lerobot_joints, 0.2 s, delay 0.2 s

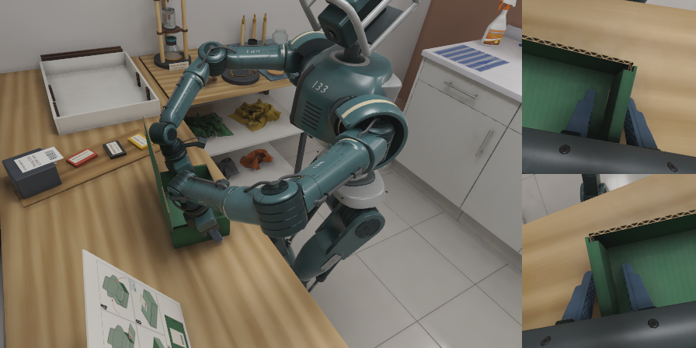R joints 89 9 -116 69 116 -82 42, 435 -49 842, -38 -7 -92, -20 98 1, 34. L joints 90 39 -114 95 109 -74 61, 390 173 840, -36 -10 -93, -21 98 -2, 34. Torso joints 390. Base. Camera 453 849 1614, -19 -75 -64, -98 19 7
{"right_j1.pos": 89.3, "right_j2.pos": 8.9, "right_j3.pos": -115.9, "right_j4.pos": 69.5, "right_j5.pos": 116.4, "right_j6.pos": -81.5, "right_j7.pos": 42.1, "right_grip.pos": 31, "left_j1.pos": 89.5, "left_j2.pos": 39.1, "left_j3.pos": -114.0, "left_j4.pos": 95.1, "left_j5.pos": 109.0, "left_j6.pos": -74.2, "left_j7.pos": 60.9, "left_grip.pos": 31, "t1.pos": 389.7, "forward.pos": 0.0, "left.pos": 0.0, "turn_left.pos": 0.0}

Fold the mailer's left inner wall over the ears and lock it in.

{"right_j1.pos": 93.9, "right_j2.pos": 12.2, "right_j3.pos": -115.3, "right_j4.pos": 77.8, "right_j5.pos": 115.8, "right_j6.pos": -80.8, "right_j7.pos": 46.8, "right_grip.pos": 31, "left_j1.pos": 94.1, "left_j2.pos": 40.9, "left_j3.pos": -114.5, "left_j4.pos": 100.4, "left_j5.pos": 109.4, "left_j6.pos": -75.9, "left_j7.pos": 63.5, "left_grip.pos": 31, "t1.pos": 390.4, "forward.pos": 0.0, "left.pos": 0.0, "turn_left.pos": 0.0}
